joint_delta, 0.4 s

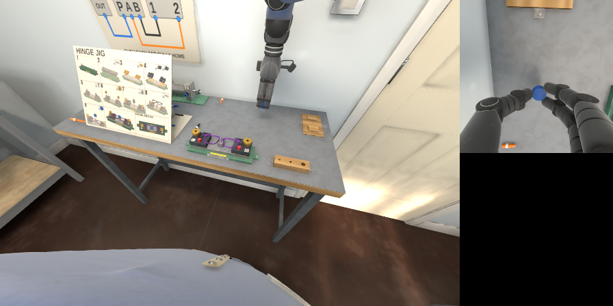R joints 130 5 -120 95 -60 37 -6, 741 117 81, 1 0 -100, -100 -9 -1, 18, tips 0 -18 177, 15 23 178, -15 21 178. Torso joints 463. Base. Camera 129 28 426, 61 25 -75, 38 -93 0

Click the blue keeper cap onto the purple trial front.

R528502545556494510559485t500506498i500496499m500495498 T499 B500500500
